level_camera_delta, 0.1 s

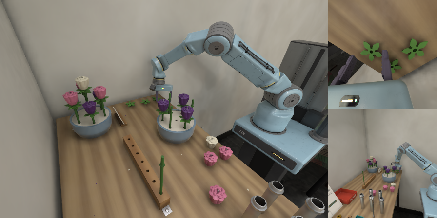R -19 440 783, -2 98 -22, -100 0 9, 63. Base. Camera 482, 2 54 84, 100 -3 0

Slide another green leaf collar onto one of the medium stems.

R504512499500501500500 B500500500
